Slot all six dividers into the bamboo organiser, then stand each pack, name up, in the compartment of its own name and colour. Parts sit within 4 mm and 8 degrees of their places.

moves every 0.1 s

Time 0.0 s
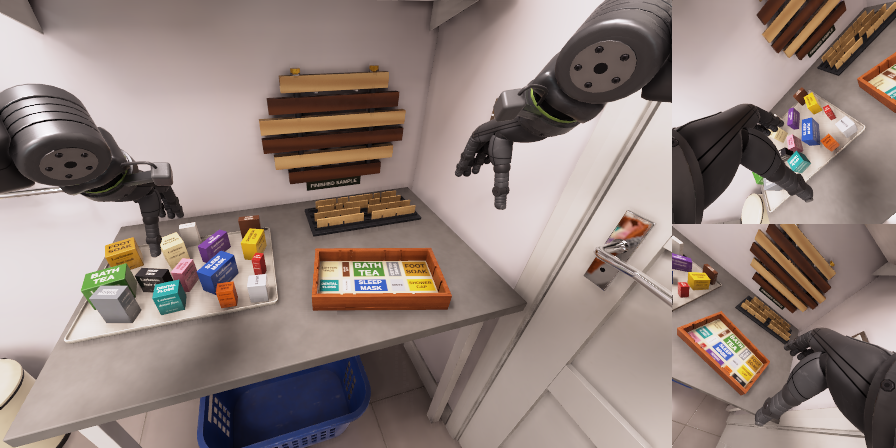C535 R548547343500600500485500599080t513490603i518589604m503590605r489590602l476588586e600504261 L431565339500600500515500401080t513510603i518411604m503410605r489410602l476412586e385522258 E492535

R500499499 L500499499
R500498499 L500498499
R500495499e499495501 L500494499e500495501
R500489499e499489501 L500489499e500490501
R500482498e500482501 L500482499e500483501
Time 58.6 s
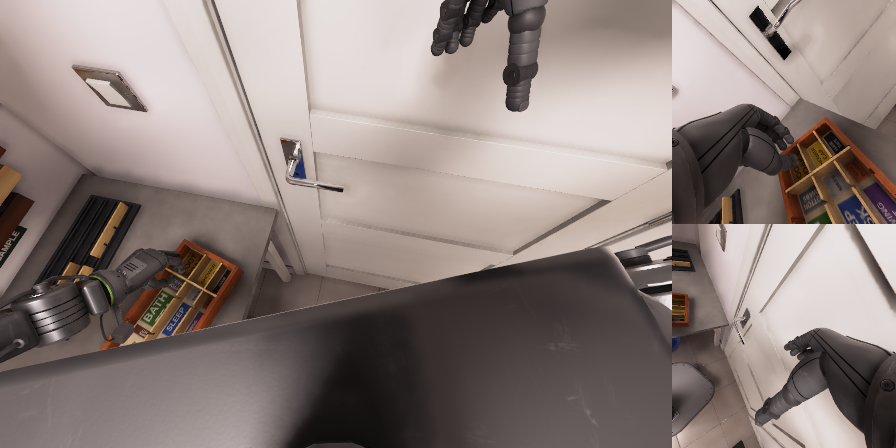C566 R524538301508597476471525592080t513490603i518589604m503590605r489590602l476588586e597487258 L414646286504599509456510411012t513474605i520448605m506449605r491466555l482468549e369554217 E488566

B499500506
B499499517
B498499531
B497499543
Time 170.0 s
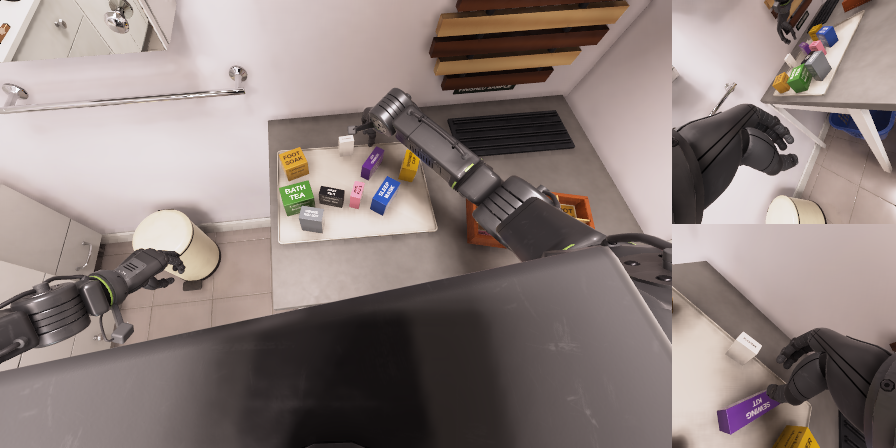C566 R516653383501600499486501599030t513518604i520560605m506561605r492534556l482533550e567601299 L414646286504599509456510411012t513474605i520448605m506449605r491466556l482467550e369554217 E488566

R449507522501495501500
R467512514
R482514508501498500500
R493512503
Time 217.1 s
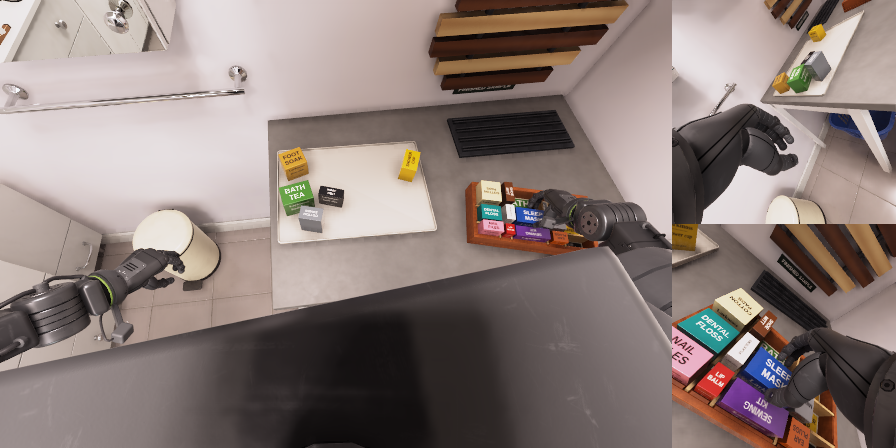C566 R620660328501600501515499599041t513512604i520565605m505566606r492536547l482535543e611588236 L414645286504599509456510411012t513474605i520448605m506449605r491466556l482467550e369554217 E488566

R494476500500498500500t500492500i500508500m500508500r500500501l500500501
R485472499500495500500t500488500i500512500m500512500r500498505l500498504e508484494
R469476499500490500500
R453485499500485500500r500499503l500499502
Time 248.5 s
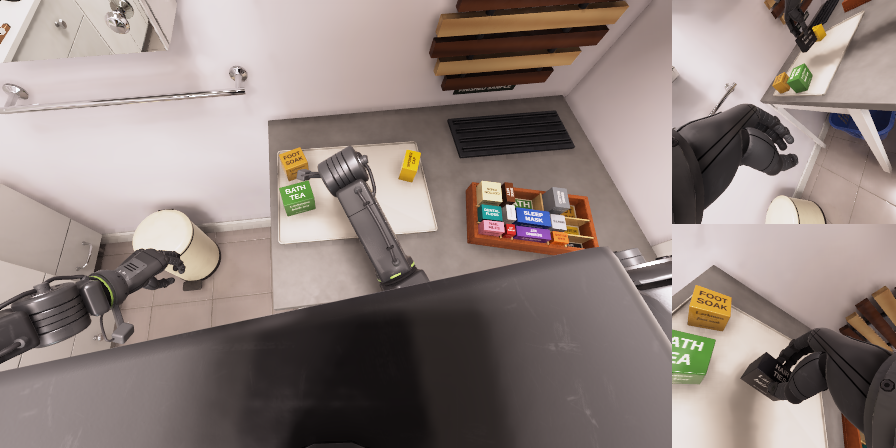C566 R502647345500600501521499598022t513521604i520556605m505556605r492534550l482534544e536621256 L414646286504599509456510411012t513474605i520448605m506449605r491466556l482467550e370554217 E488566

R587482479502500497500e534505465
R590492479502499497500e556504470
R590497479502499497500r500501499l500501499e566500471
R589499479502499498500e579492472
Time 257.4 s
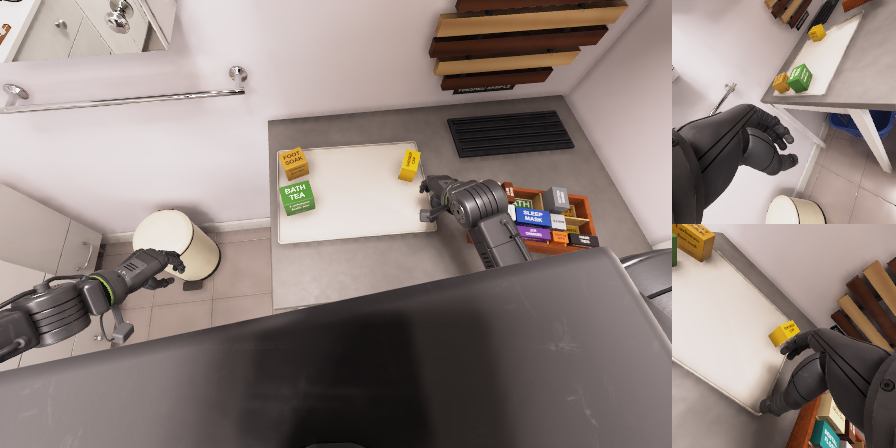C566 R549651331501600500491500600066t512500604i520578606m506579605r492534555l482533550e580614238 L414646286504599509456510411012t513474605i520448605m506449605r491466556l482467550e369555217 E488566

R416499514500494501500
R416498515500494501500
R416498515500493501500e458512538
R416498515500493501500e468506545
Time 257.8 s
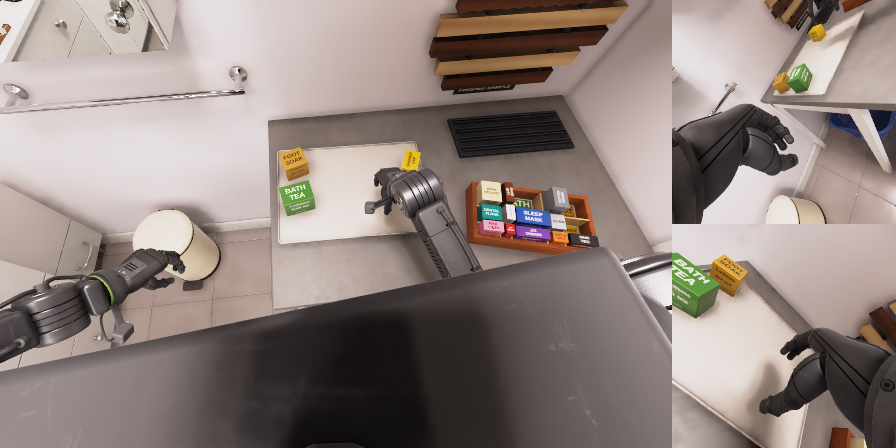C566 R522651336500600500484500599066t512500604i520578606m506579605r492534555l482533550e565621248 L414646286504599509456510411012t513474605i520448605m506449605r491466556l482467550e370555217 E488566

R417499514500493500500e478500554
R417499514500493501500e478497558
R419500514500493500500e469495554
R420500514500494501500e457494545
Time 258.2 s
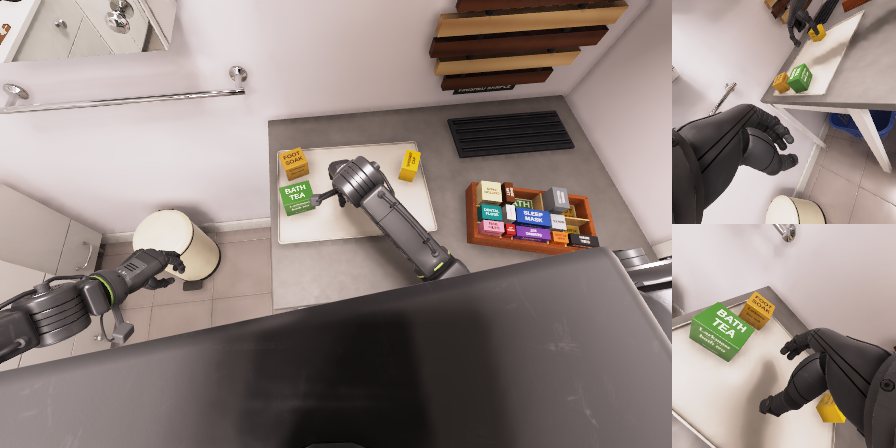C566 R495651341501600500477501597066t512500604i520578606m506579605r492534555l482533550e556620265 L414646286504599509456510411012t513474605i520448605m506449605r491466556l482467550e369555217 E488566

R423502513500494501500
R432508510500495501500
R446515508500495501500
R465519505
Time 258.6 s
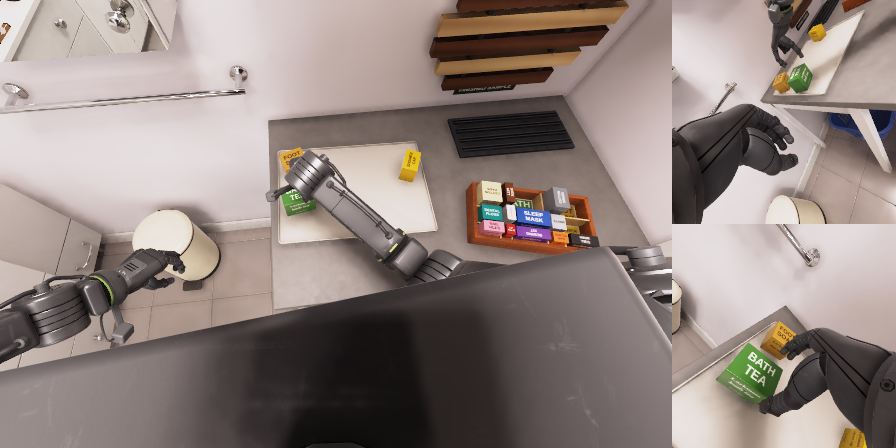C566 R475654344501600500471501596066t512500605i520578606m506579605r492534555l482533550e542618274 L414646286504599509456510411012t513474605i520448605m506449605r491466556l482467550e370554217 E488566

R481519503
R493514500
R498508499
hold
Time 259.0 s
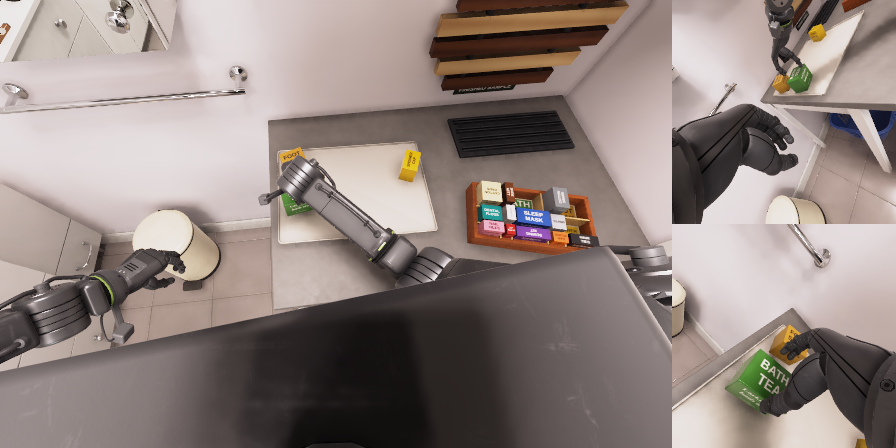C566 R471658345500600500470501596066t512500605i520578606m506579605r492534555l482533550e537617275 L414646286504599509456510411012t513474605i520448605m506449605r491466556l482467550e370554217 E488566

hold
hold
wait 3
R503499499
hold
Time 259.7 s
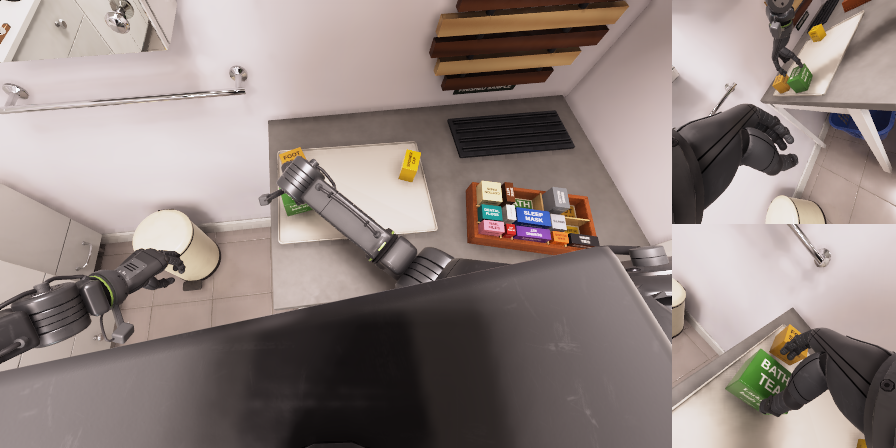C566 R471658345500600500470500596066t512500605i520578606m506579605r492534555l482533550e537617275 L414646286504599509456510411012t513474605i520448605m506449605r491466556l482467550e370554217 E488566

hold
hold
hold
R502502500
R503505500
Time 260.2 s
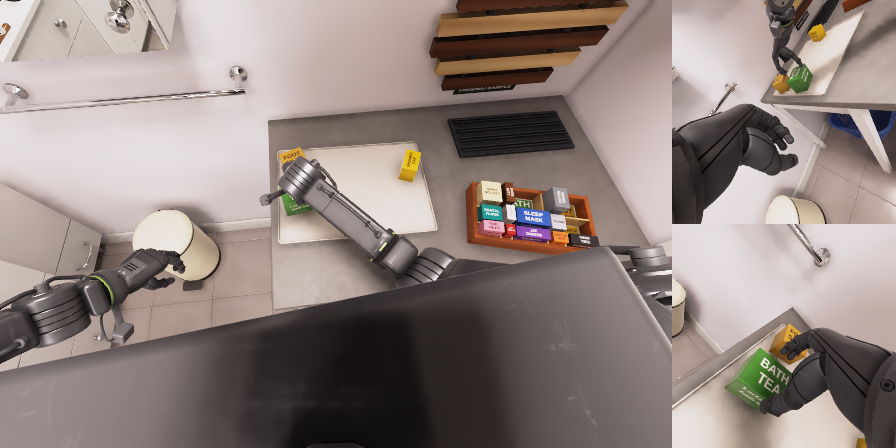C566 R471658345500600500470500596066t512500605i520578606m506579605r492534555l482533550e538617275 L414646286504599509456510411012t513474605i520448605m506449605r491466556l482467550e370554217 E488566

R504510499
R503513499
R502513499
R501510499
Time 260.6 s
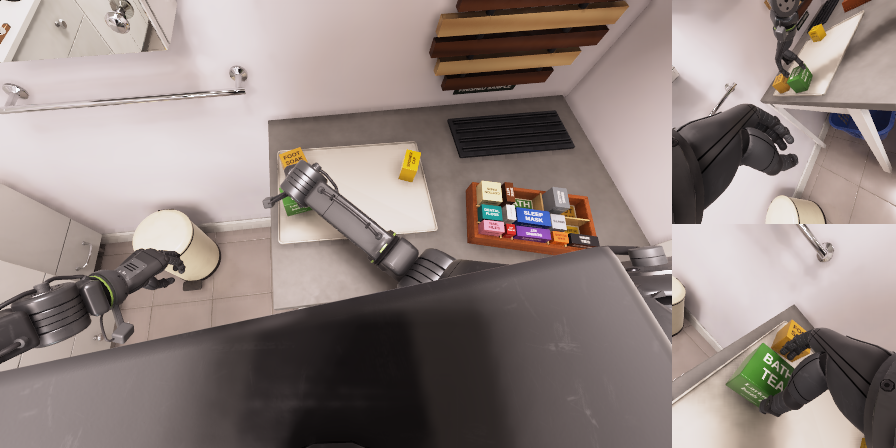C566 R472661345500600499470501596066t512500605i520578606m506579605r492534555l482533550e538618275 L414646286504599509456510411012t513474605i520448605m506449605r491466556l482467550e370554217 E488566

R501506499501500500500
hold
hold
R501499500
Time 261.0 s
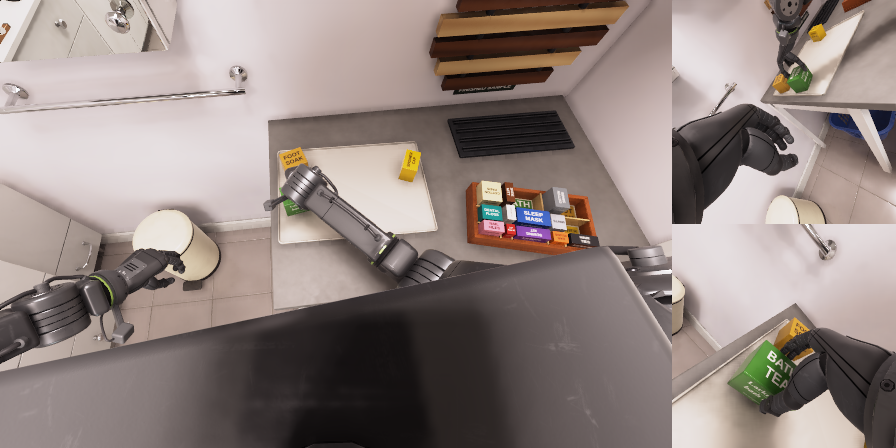C566 R472664344500600500470500596066t512500605i520578606m506579605r492534555l482533550e538618274 L414646286504599509456510411012t513474605i520448605m506449605r491466556l482467550e370554217 E488566

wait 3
R501500499t500503500i500499500m500497500
Rt500505500i500497500m500495500
R501501499t500505500m500495500
Rt500505500i500497500m500495500
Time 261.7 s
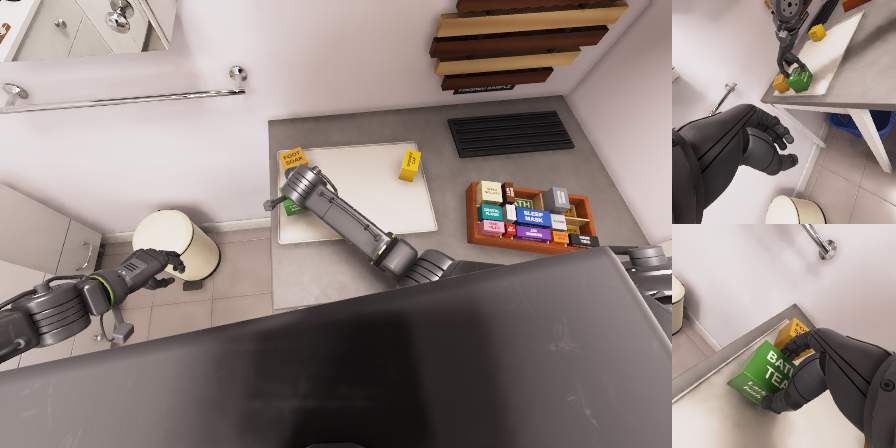C566 R472664345500600500470500596058t513504605i520576606m506574605r492534555l482533550e538618274 L414646286504599509456510411012t513474605i520448605m506449605r491466556l482467550e370554217 E488566

Rt500505500i500497500m500499500
Rt500505500i500497500m500501500
Rt500499500i500497500
Rt500501500i500501500m500499500
Rt500507500i500499500m500496500r500500499l500500499
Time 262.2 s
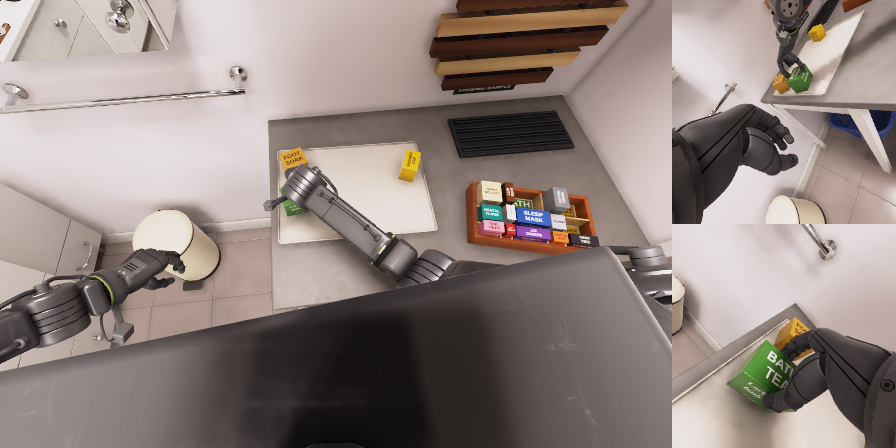C566 R472664345500600500470500596056t512506604i520574606m506574605r492534555l482533550e538618274 L414646286504599509456510411012t513474605i520448605m506449605r491466556l482467550e370554217 E488566

Rt501514499i500496500m500493499r500500497l500500498
Rt501516499i499493500m500492499l501500498
R501498499l501500498
R501492499t501516499i499492500m500491499r500500498l501501498
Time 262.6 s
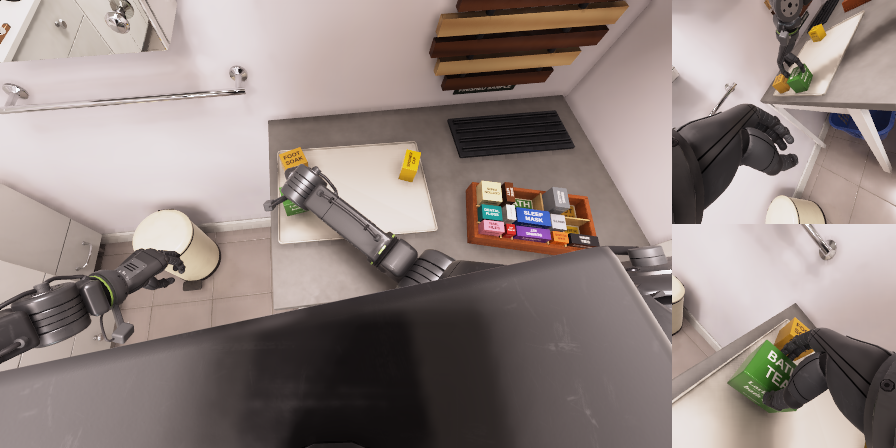C566 R472664345500600500470500596052t513508605i520573606m506573605r492534553l482533548e538618274 L414646286504599509456510411012t513474605i520448605m506449605r491466556l482467550e370554217 E488566

R502483499r500500498
R506469499500501500500r500500498l500500498
R512457499501501500500
R526448498502502501500r500500498l500500498
